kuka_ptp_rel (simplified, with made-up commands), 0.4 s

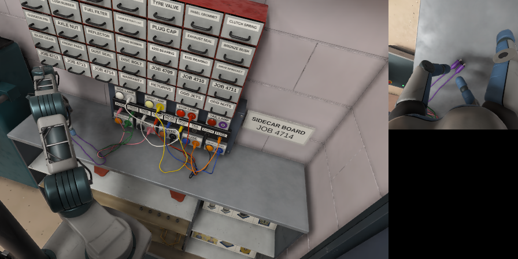R joints -70 25 55 52 0 73 69, 479 527 764, 0 0 -100, 92 -39 0, 24, tips 0 -22 157, 116 0 144, 0 21 158, -116 0 144. Torso joints 442. Base. Camera -172 -232 1644, 70 12 -70, 31 -94 14

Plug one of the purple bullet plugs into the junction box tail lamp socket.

PTP_REL {A1 6.71, A2 -10.54, A3 11.10, A4 -16.74, A5 -0.05, A6 5.63, A7 3.89}
GRIP(1.7)
SET_thumb({thumb_x 0.0, thumb_y 9.8, thumb_z -5.4})
SET_index({index_x -4.0, index_y 0.0, index_z 3.8})
SET_middle({middle_x 0.0, middle_y -16.4, middle_z -9.0})
SET_ring({ring_x 5.9, ring_y 0.0, ring_z 4.8})
